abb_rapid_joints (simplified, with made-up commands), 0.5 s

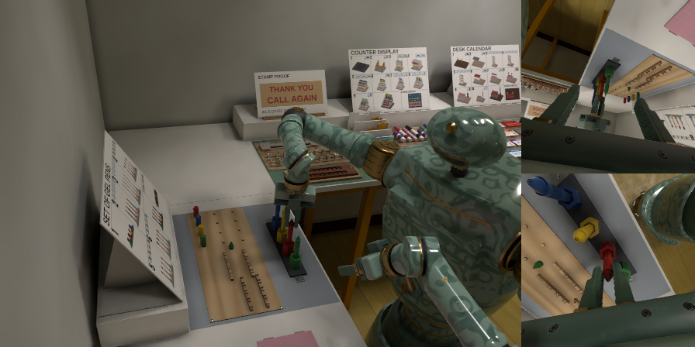R joints 115 73 -92 136 -120 114 151, 380 -287 121, 0 0 -100, -82 57 0, 16. L joints 92 38 -65 130 116 -76 22, 385 -7 197, -2 -71 -71, 100 -2 0, 80. Torso joints 214. Base. Camera 990 510 901, -45 -72 -53, -87 50 5
T_ROB_R: MoveAbsJ [114.5,72.8,-92.0,136.0,-119.7,114.1,150.6], v10, fine, tool0;
T_ROB_R: g_MoveTo 15.6;
T_ROB_L: MoveAbsJ [91.9,37.6,-64.6,130.5,115.7,-76.4,22.0], v10, fine, tool0;
T_ROB_L: g_MoveTo 80.0;
Set_torso [214.0];
Set_base [0.0,0.0,0.0];

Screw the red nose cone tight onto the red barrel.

T_ROB_R: MoveAbsJ [113.0,72.8,-90.3,136.0,-120.2,114.8,163.1], v20, fine, tool0;
T_ROB_R: g_MoveTo 11.6;
